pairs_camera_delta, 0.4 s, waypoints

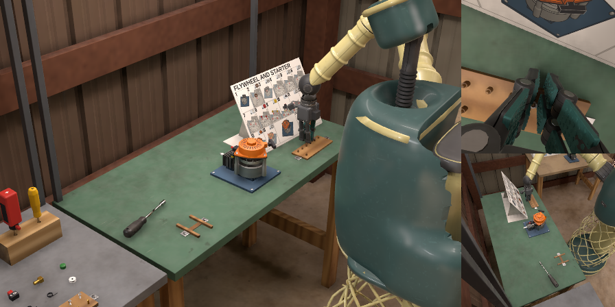R 309 -68 2603, 1 87 50, 64 -39 67, 9. Base. Camera 1279, 0 -86 -50

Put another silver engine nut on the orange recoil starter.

position x=+0 y=-5 z=-3 rotation rx=+0.1 ry=+0.0 rz=+0.0 grip=-9 | base forward=+0 left=+0 turn_left=+0.0
